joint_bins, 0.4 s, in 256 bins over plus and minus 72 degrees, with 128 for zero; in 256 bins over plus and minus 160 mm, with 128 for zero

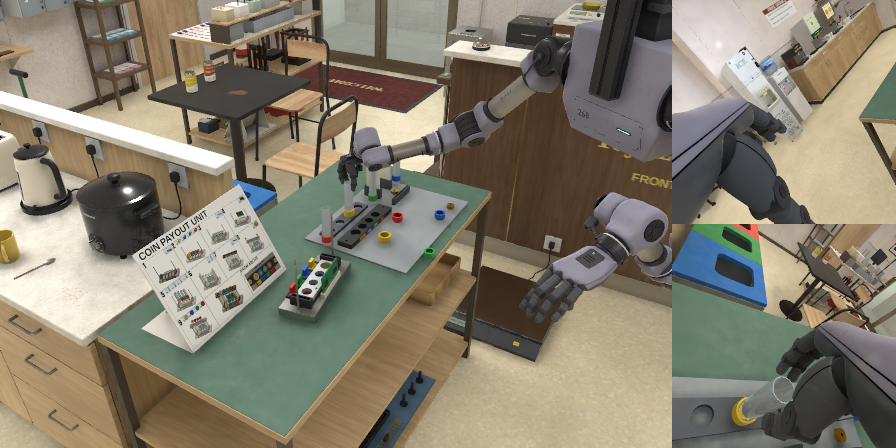R joints 12 38 62 1 -71 81, 414 -691 143, 0 0 -100, 2 -100 0, 46, tips 15 17 124, 23 77 125, 5 77 125, -11 40 66, -27 38 59. L joints 0 12 138 7 -80 11, 470 294 367, 34 -3 -94, -94 -3 -33, 96, tips 15 12 123, 26 -105 124, 5 -106 125, -16 -106 122, -40 -102 103. Torso joints 669. Base. Camera 1193 923 1116, -35 -77 -53, -90 42 -3

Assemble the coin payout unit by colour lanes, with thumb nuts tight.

128 128 127 128 129 128 121 128 128 128 128 128 128 128 128 128 128 128 128 128 128 128 128 128 128 128 128 128 255 128 128 128 128 128 128 128 128 128 128 128 128 128 128 128 128 128 128 128
